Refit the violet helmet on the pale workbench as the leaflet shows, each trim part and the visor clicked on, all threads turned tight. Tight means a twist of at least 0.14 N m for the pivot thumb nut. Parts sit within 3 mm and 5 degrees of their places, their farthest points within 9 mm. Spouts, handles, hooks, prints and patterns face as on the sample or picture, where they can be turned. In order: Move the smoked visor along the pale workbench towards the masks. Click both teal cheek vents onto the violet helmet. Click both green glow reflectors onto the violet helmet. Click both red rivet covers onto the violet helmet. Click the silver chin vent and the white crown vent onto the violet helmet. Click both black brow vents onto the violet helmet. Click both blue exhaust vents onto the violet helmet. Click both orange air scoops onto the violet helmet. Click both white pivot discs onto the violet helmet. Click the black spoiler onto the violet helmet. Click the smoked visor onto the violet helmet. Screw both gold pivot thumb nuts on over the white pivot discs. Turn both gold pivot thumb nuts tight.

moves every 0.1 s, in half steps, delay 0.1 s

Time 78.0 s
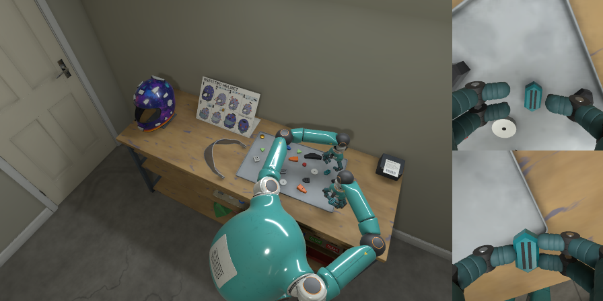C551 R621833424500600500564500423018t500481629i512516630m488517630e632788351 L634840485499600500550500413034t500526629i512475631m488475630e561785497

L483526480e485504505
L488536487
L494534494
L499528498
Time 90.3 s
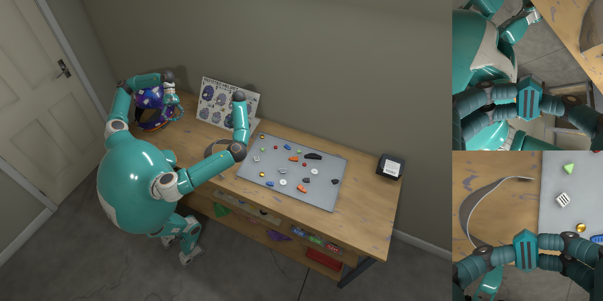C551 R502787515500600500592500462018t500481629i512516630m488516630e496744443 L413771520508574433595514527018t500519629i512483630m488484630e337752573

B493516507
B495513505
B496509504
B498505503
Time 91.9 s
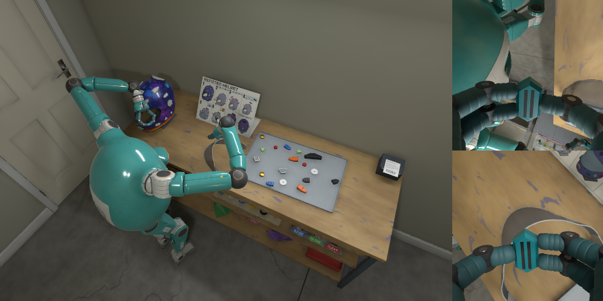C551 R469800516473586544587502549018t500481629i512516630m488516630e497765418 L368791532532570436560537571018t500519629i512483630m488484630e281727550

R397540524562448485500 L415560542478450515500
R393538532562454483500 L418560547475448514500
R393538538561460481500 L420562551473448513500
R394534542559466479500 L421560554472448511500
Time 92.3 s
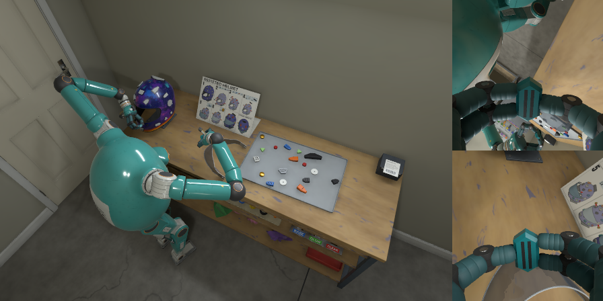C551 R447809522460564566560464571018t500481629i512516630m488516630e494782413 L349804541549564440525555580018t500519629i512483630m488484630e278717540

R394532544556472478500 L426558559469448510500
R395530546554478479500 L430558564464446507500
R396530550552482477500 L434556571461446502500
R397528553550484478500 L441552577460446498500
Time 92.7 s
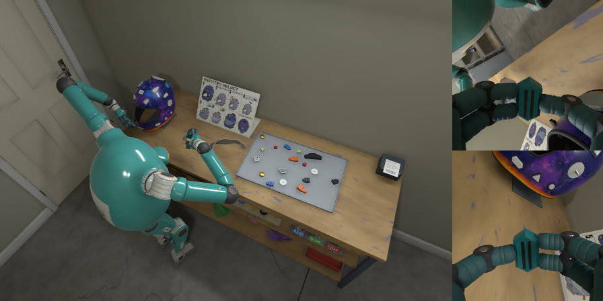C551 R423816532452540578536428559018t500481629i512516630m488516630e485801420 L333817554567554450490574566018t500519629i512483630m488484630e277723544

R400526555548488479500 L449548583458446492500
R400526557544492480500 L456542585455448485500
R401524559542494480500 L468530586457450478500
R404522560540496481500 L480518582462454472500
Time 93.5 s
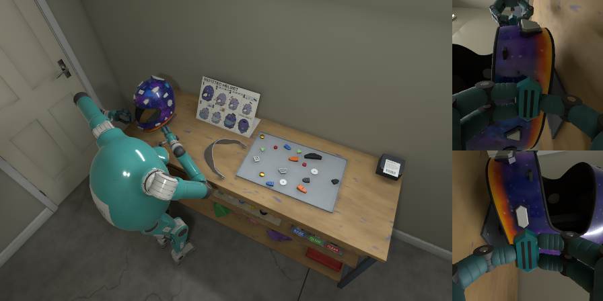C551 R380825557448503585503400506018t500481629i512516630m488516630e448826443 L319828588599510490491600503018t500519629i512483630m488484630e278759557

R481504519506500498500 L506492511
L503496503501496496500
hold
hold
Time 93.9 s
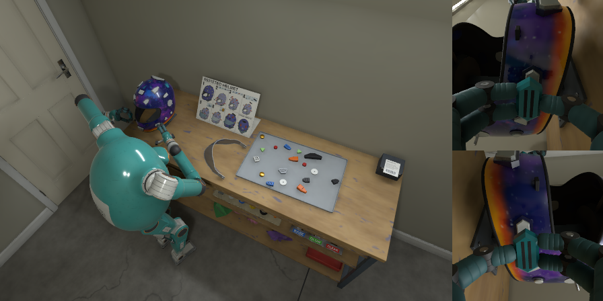C551 R374826561447500585500400500018t500481629i512516630m488516630e442826447 L320826591600500499500600500018t500519629i512483630m488484630e278762557

R494504508497498499500 L506502498
R489506518499496498500 L512504498
R484504524499496498500 L520506498
R484504522499498498500 L525506498501498502500
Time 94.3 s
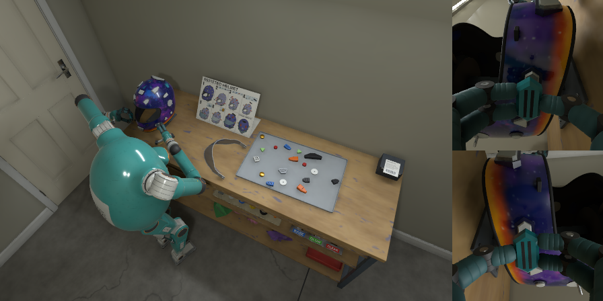C551 R373827563446500584500400500018t500481629i512516630m488516630e442825449 L322826591600500499500600500018t500519629i512483630m488484630e278762557

R486502517 L522502497
R492502513500498500500 L516500499
R493500511 L513500500
R495500510 L511500501
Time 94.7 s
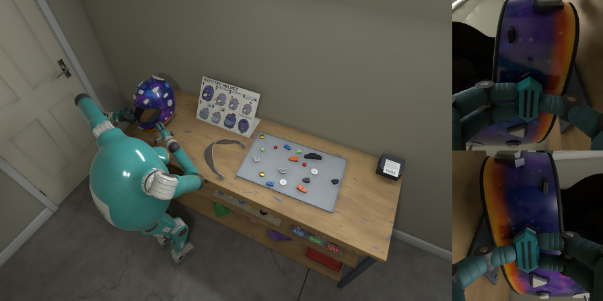C551 R370827567445501583499400500018t500481629i512516630m488516630e440823454 L326827591600500500500600501018t500519629i512483630m488484630e278761557

R496500508i500489494 L508500499
R495500506 L506500500
R497500505 L506500500
R499500504
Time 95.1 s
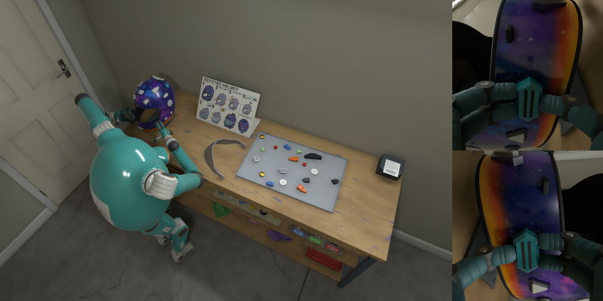C551 R369827569444501583499400500018t500481629i512516630m488516630e439822456 L328827591600500500500600501018t500519629i512483630m488484630e278760557

R499500503 L504500499
hold
hold
R497500505t500518489i500484491m500484491 L510500499t500482489i500515492m500516491
R495500510t500520487i500482490m500482489 L515500500t500480487i500517491m500518489
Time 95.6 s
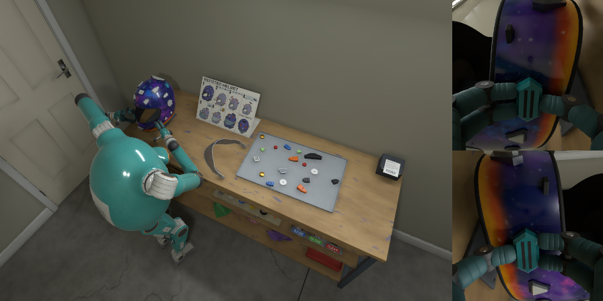C551 R369827569445501583499400500018t500481629i512516630m488517630e439822456 L328827591600501500499600501018t500519629i512483630m488483630e278760557

R492500513t500521487i500481490m500481489 L519500500t500479487i500518491m500519489
R488500516m500481490 L523500499
R487500519t500521487 L527500498t500479487i500518491m500519491
R484500522 L529500499499502496500
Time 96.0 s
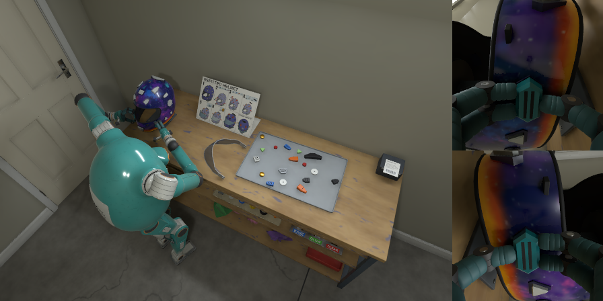C551 R369827570445501583499400500018t500481628i512517630m488517629e439821457 L329827591600502501498600501018t500519628i512484629m488483629e278760557

R486502523 L530500497
R486502523 L531500499
hold
hold
R490500516 L522500497e509500508
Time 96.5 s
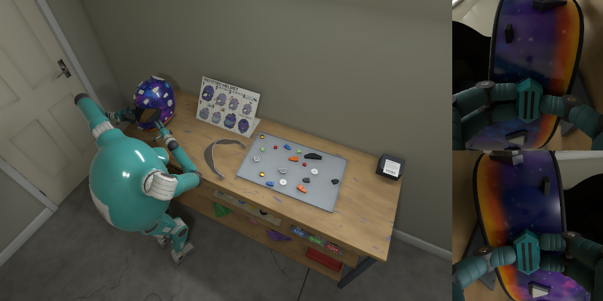C551 R368827570445501583499400500019t500481627i512517629m488517629e438821457 L329827591600502501498600501018t500519628i512484629m488484629e278760557

R494500508 L516500497
R499500503 L508500498
R502500499 L502500499
R503502497 L500500500
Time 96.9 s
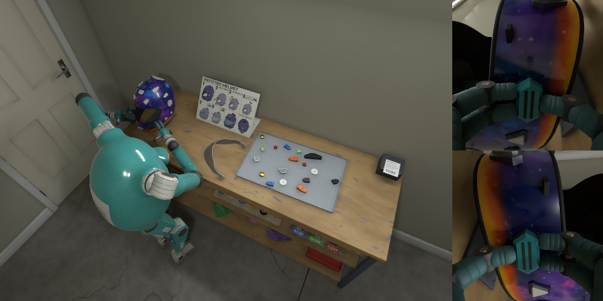C551 R368827570445501583499400500018t500481628i512517630m488517630e439822457 L329827591600501500499600501018t500519628i512484630m488484630e279760558

R505502494 L497500499
R505502494 L496500499
R506502494t500521485
L496500499
hold
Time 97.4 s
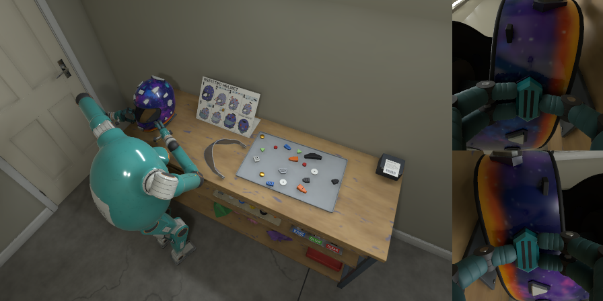C551 R369827569444501583499400500018t500481629i512516631m488516631e439822456 L329827591600500500500600500018t500519629i512484630m488484630e279760558

hold
Rt500512493i500489495m500490495 Lt500488494i500510495m500510495
Rt500500499i500499500m500499500 Lt500500499i500501500m500501500
Rt500498500i500501500m500501500 Lt500502500i500499500m500499500
Rt500497500i500503500m500503500 Lt500503500i500498500m500497500
Rt500497499i500503499m500503499 Lt500503499i500497499m500496499
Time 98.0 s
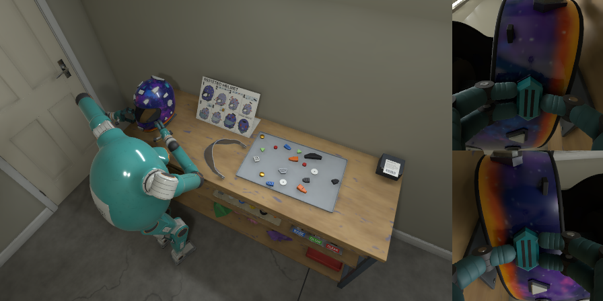C551 R369827569445501583499400500022t500479630i512518632m488518632e439822456 L328827591600500500500600501021t500521629i512482631m488482631e279760558

Rt500497500i500503499m500503499 Li500497499
Rt500498500 Lm500498500
Li500498500
Lt500500501
Rt500501500
R508498493498500501500 L498500501t500499501
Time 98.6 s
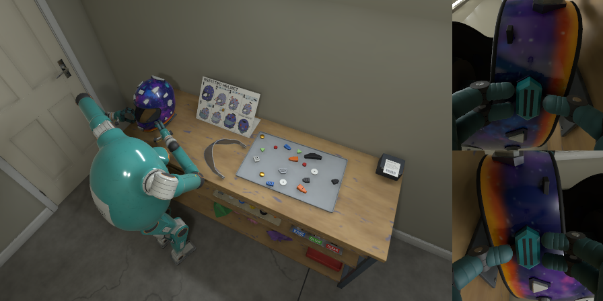C551 R369827568445501583499400500028t500476629i512521631m488521631e440822456 L328827591600500500500600500027t500524629i512479630m488479631e279761558

R524498478495502504500 L496500501
R549496463490502507500 L494500500
R574492456481502514500 L489500499
R594486453475504520500 L487500500
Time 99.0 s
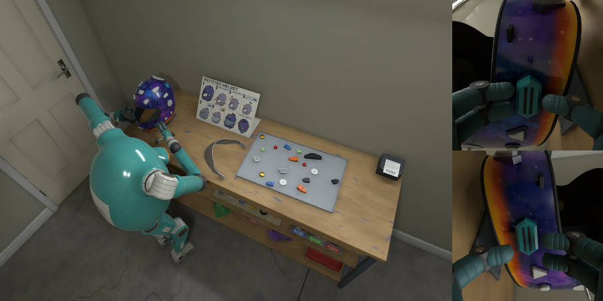C551 R375827564445503584502400505027t500477629i512521631m488522631e445823451 L327827591600500500500600500027t500523629i512479630m488479631e279761558

R603486453472506524500 L488500502
R604486452470508524500 L486500502
R606486456468510525500 L484500503
R606486458468510525500 L486500502
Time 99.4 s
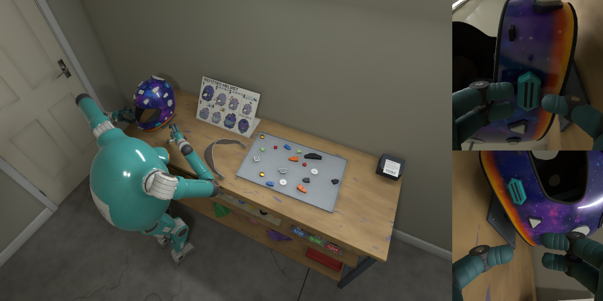C551 R397824554449512585519405525027t500477629i512521631m488522631e464818439 L324827591600500500500600501027t500523630i512479630m488479631e279761558

R606486458467512523500 L487500504
R607486460465514523500 L487500506
R609488459466514525500 L487500506
R609488461467516523500 L487500506
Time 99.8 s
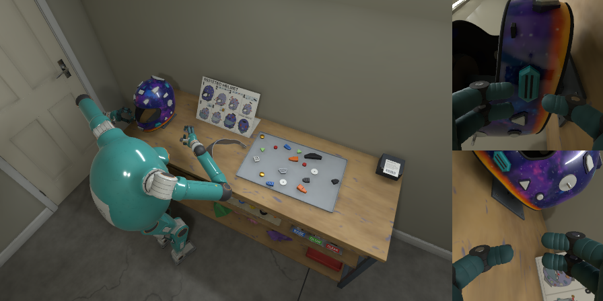C551 R418822545453523585536417542027t500477629i512521631m488522631e480806427 L321827592600500500500600500027t500523630i512479630m488479631e278763557

R607490462467518523500 L490502507
R605490461467520521500 L490500509
R607490460465522522500 L490500509
R609492459464524520500 L491500511
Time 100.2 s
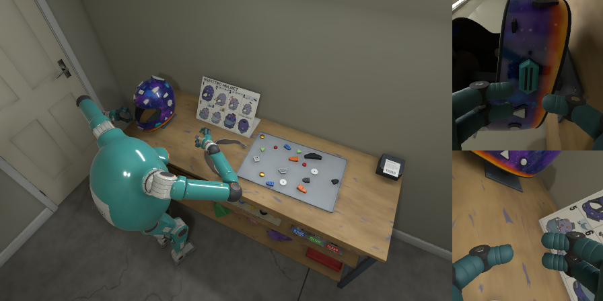C551 R442819537459536584556438554027t500477629i512521631m488522631e492788416 L319827594600500500500600500027t500523630i512479630m488479631e278764557

R607492460466526517500 L493500513
R607492460466528517500 L496500514
R609494459464530513500 L496500514
R606496458465532509500 L498500515
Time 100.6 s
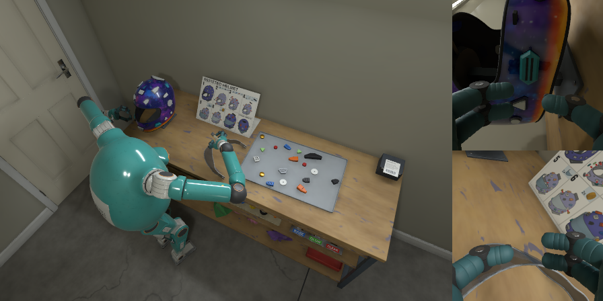C551 R469817526470554578577465554027t500477629i512521631m488522631e496775407 L317827596600500500500600500027t500523630i512479630m488479631e279767557

R604500457464534505500 L500500515
R599504454462534499500 L502500514
R587506456460532494500 L502500512
R566508464465526490500 L501500510
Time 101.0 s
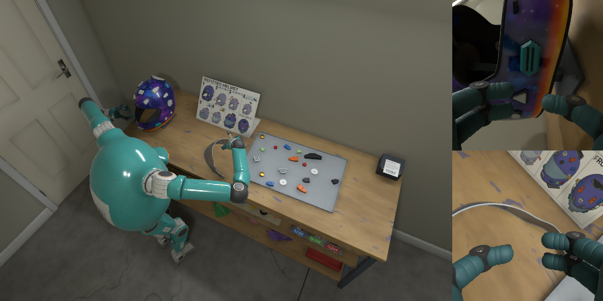C551 R492817516486573567590482540027t500477629i512521631m488522631e497765403 L317827600600500500500600500027t500523630i512479630m488479631e280769558

R540508475473518488500 L502500508
R520506485482510489500 L502500506
R507502496492504494500
hold
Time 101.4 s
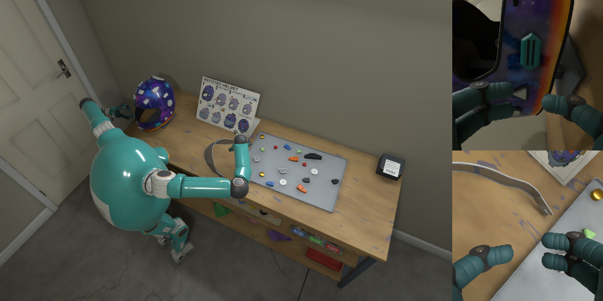C551 R503819509501586551594482529027t500477629i512521631m488522631e497760406 L317827601600500500500600500027t500523630i512479630m488479631e280770558

hold
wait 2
R498502501
R496502501
hold
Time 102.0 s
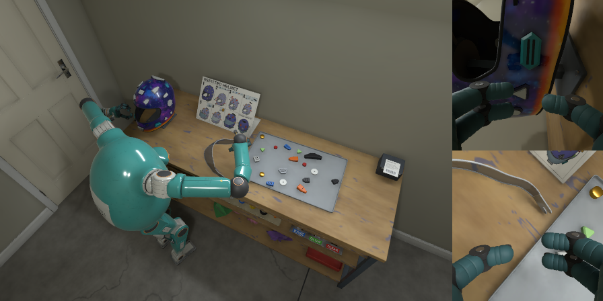C551 R503819510501586551594481529027t500477629i512521631m488522631e497759406 L317827601600500500500600500027t500523630i512479630m488479631e280770558

hold
hold
B500499502
B500496506
B500491513
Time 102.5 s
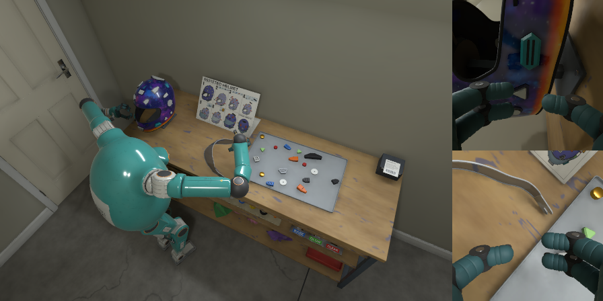C551 R503819510501586551594481530027t500477629i512521631m488522631e497760406 L317827601600500500500600500027t500523630i512479630m488479631e280770558

B499485520
B499480527
B500476532
B500472537
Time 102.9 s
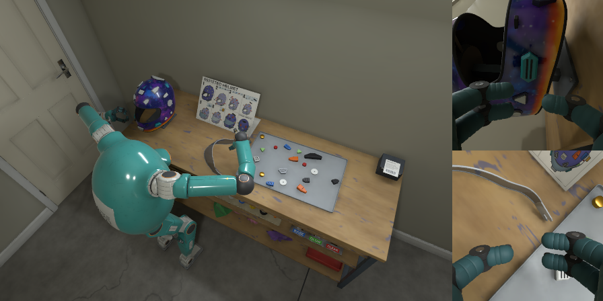C551 R503819514498586551592481536027t500477629i512521631m488522631e503760410 L311827592600500507500600500027t500523630i512479630m488479631e278770548

B500470542
B500467545
B500465548
B500464549
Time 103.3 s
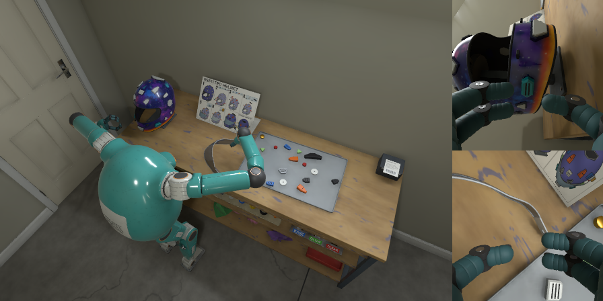C551 R503819521492586550587481546027t500477629i512521631m488522631e517760418 L304827577598500518500600500027t500523630i512479630m488479631e276770528

B500464550
B500464550
B500465549
B500466546
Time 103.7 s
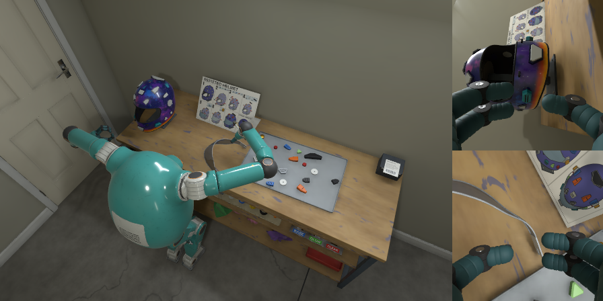C551 R502819530484586548579482559027t500477629i512521631m488522631e531760430 L297827555594500533500600500027t500523630i512479630m488479631e276770502

B500468542
B500472538
B500476533
B500480528
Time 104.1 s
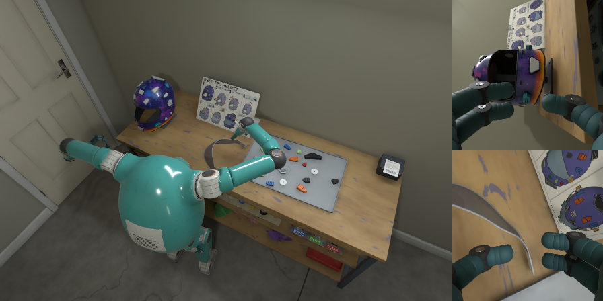C551 R500819538478586545570482569027t500477629i512521631m488522631e542760442 L293827533589500546500600500027t500523630i512479630m488479631e280770480

B500484522
B500489515
B500494508
hold
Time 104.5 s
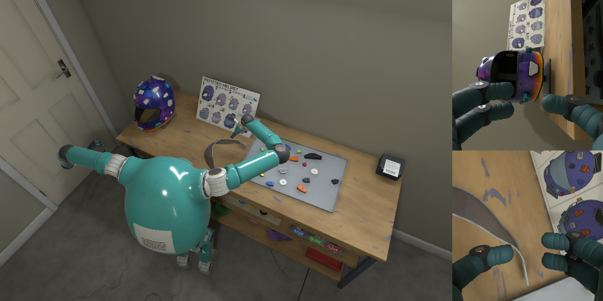C551 R499819541475586544566482573027t500477629i512521631m488522631e547760450 L293827525586500551500600500027t500523630i512479630m488479631e283770469

hold
hold
hold
hold
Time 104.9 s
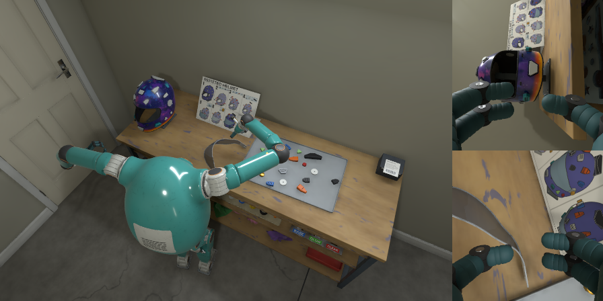C551 R499819542475586544565481573027t500477629i512521631m488522631e547760450 L292827524586500552500600500027t500523630i512479630m488479631e283770468

R516506499490516503500t500495500i500505499m500505500
R537512499481534506500
R558520496473554508500i500505500
R573524492468570510500t500498500
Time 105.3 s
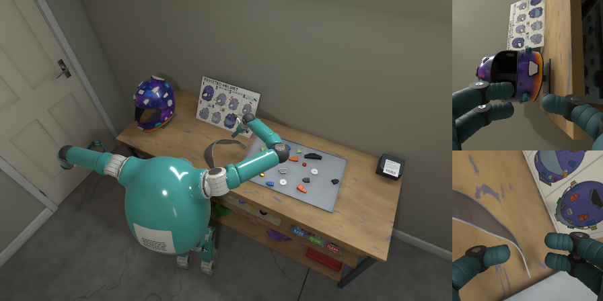C551 R503821541478589541574488566033t500474629i512524630m488525631e547759450 L292827524586500552500600500027t500523630i512479630m488479631e283770468

R581526485463580510500m500501500
R583528478461586508500
R579528473462588506500
R576528470465588503500
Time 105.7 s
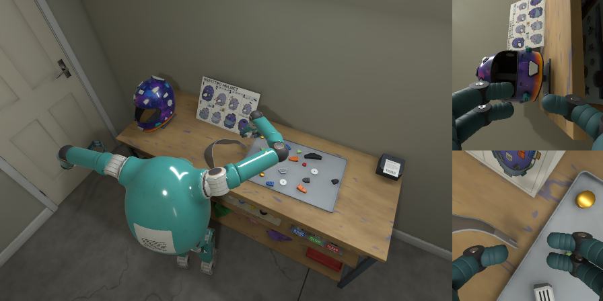C551 R522828537492597522600507505038t500472629i512527631m488527631e546759452 L292827524586500552500600500027t500523630i512479630m488479631e283770468

R569528468470584499500
R559530469474574498500
R541534477482552497500
R525536486489534497500
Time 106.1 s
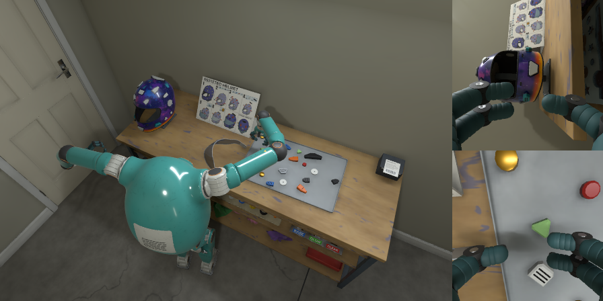C551 R536833530499600505588504452038t500472629i512527631m488527631e545761454 L292827524586500552500600500027t500523630i512479630m488479631e283770468

R512522492493516498500
R503508497
R500500500500500500500
hold
hold
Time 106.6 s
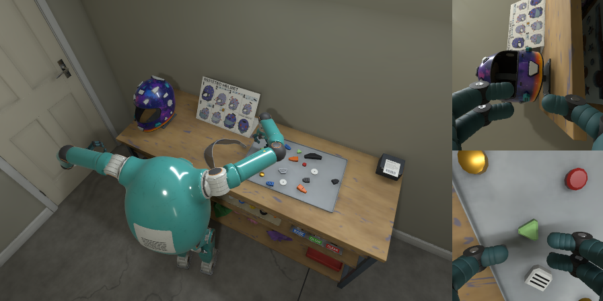C551 R539838528500600500579500439038t500472629i512527631m488527631e544763455 L292827524586500552500600500027t500523630i512479630m488479631e283770468

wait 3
R501500502
hold
R500500500
hold
R502504499
R503514501500502500500
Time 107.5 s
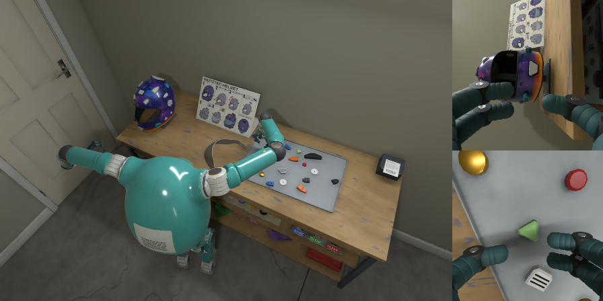C551 R539838528500600500579500439038t500472629i512527631m488527631e544763455 L292827524586500552500600500027t500523630i512479630m488479631e283770468

R504526501
R504536501501502497500
R502536499
R500530500500502500500
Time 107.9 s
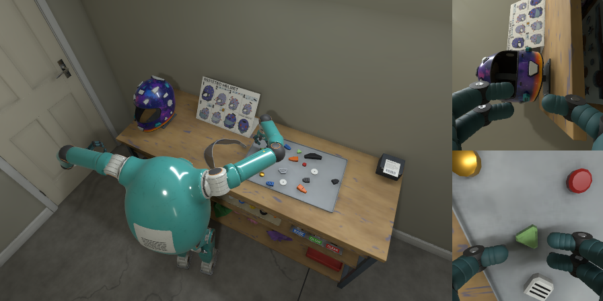C551 R540843528501600500578499438038t500472629i512527631m488527631e543765456 L292827524586500552500600500027t500523630i512479630m488479631e283770468

R500522500
R500518500e497502505
R500514500
R501508502
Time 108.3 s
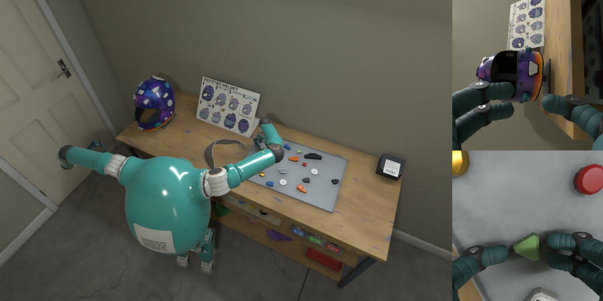C551 R540849528501600500578499437038t500472629i512527631m488527631e543768457 L292827524586500552500600500027t500523630i512479630m488479631e283770468

hold
hold
hold
Rt500506500i500495500m500495500
hold
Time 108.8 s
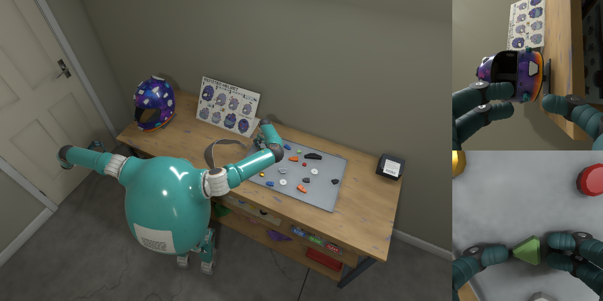C551 R540850528501600500578499437038t500472629i512527631m488527631e542768457 L292827524586500552500600500027t500523630i512479630m488479631e283770468

Ri500495500m500495500
Ri500495500m500495500
Rt500501500i500495500m500495500
Rt500502500i500495500m500495500
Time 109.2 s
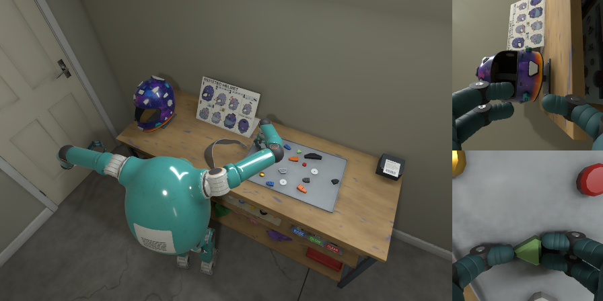C551 R540850528501600500578499437027t500478629i512522631m488521631e542768457 L292827524586500552500600500027t500523630i512479630m488479631e283770468

Rt500498500i500495500m500499500
Rt500501499i500498499m500498499
Rt500507496i500495497m500494497
Rt500513493i500491495m500490495
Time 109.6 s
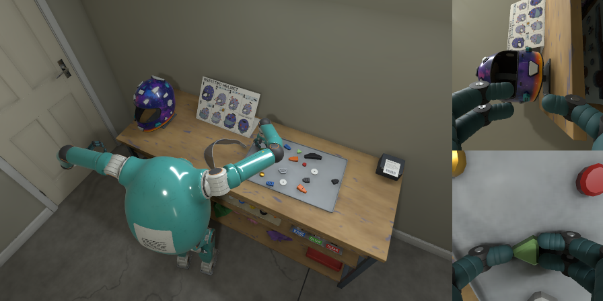C551 R540849528501600500578499437024t500477630i512518631m488518631e542768457 L292827524586500552500600500027t500523630i512479630m488479631e283770468

Rt500513493i500491495m500490495
R499502498t500513494i500490495m500489495
Rt500514493i500489495
hold
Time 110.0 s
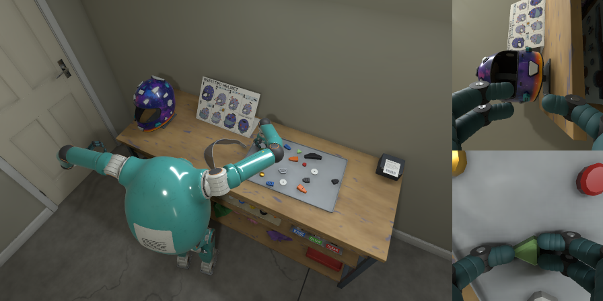C551 R540849528501600500578500437022t500479629i512517630m488517630e543768457 L292827524586500552500600500027t500523630i512479630m488479631e283770468

hold
R500498500 L521500506500508500500
R500494500 L546500513500516500500
R501486502 L574500521501524502500
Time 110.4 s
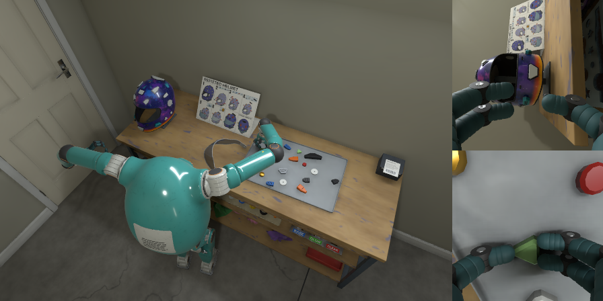C551 R540849528501600500578499437021t500479629i512517631m488517630e543768457 L294827525587500550500600500027t500523630i512479630m488479631e283770469

R501480502 L595496522503534503500
R500476500 L607492519506540505500
R499476498 L611488513509544508500
R500476500 L614482508512550511500
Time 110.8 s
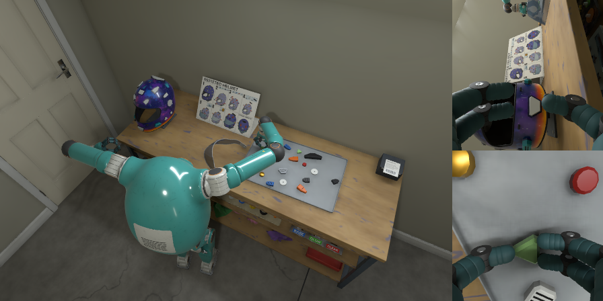C551 R540844528501600500578499437021t500479629i512517631m488517630e543766456 L317826529597501524498600504027t500523630i512479630m488479631e286768474

R500476500 L612476502517552514500
R500476500 L610472497522556518500e523468541
R500476500 L602470491528556521500
R500476500 L589468489534556523500
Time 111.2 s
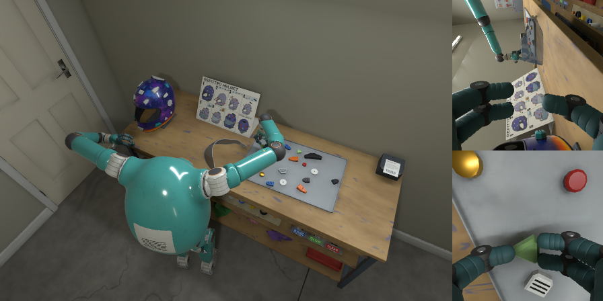C551 R540840528501600500578499437021t500479629i512517631m488517630e544763456 L339822528599510490492598518027t500523630i512479630m488479631e290763482

R500480500 L575470487537556524500
R501476502 L562468491541554523500
R500476500 L553470494545552523500
R502476499 L539470498548548525500
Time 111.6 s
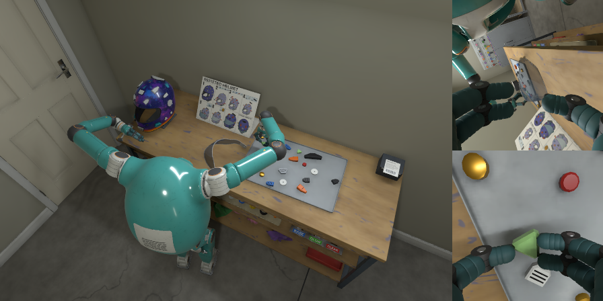C551 R540834528501600500578500437021t500479629i512517631m488517630e544761455 L357815525581537454491585552027t500523630i512479630m488479631e294755489

R502476499 L532468502550546524500
R500476500 L524468511551544524500
R498478501 L521466519555544520500
R500478500 L515464522552540519500
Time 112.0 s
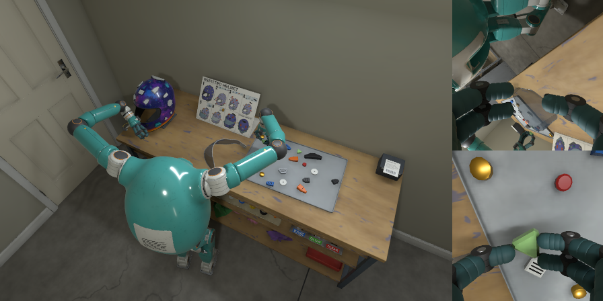C551 R540829528501600500578499437021t500479629i512517631m488517630e545758455 L363809526557565450500562579027t500523630i512479630m488479631e297748492

R500480500 L512464524545534517500
R500484500 L509470520538526513500
R500490500 L507478515526518509500
L502488508514508504500
